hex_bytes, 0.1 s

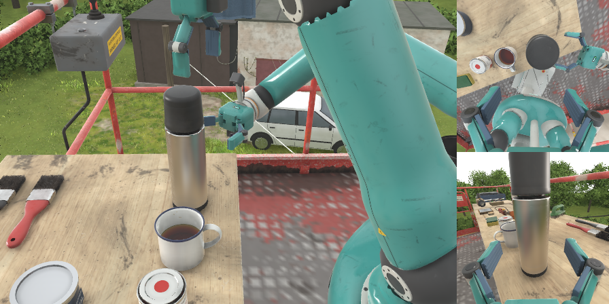R -45 433 729, -56 0 -83, -83 0 56, 96. L -50 235 631, 0 100 0, 42 0 91, 96. Camera 562, 0 54 84, 100 1 0

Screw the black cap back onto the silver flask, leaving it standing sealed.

80F8027D6800800800012800800800800800800003
